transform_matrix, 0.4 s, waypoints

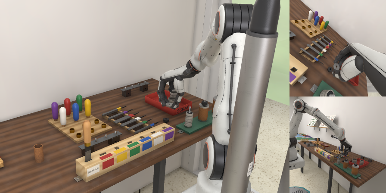R 559 -289 897, 4 1 -100, 99 15 4, 23, tips 21 43 176, 34 88 178, 9 87 177, -14 60 80, -31 60 72. Base. Camera -352 689 1512, 68 -62 -40, -66 -75 4
matrix: -0.149 0.988 0.038 0.559 0.989 0.149 0.013 -0.289 0.008 0.040 -0.999 0.897; gripper: 0.023; thumb: 0.021 0.043 0.176; index: 0.034 0.088 0.178; middle: 0.009 0.087 0.177; ring: -0.014 0.060 0.080; little: -0.031 0.060 0.072
base: 0.000 0.000 0.000

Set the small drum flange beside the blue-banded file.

matrix: -0.147 0.988 0.052 0.568 0.989 0.147 0.010 -0.286 0.003 0.053 -0.999 0.838; gripper: 0.008; thumb: 0.022 0.057 0.172; index: 0.032 0.081 0.176; middle: 0.008 0.082 0.175; ring: -0.015 0.062 0.079; little: -0.031 0.059 0.073
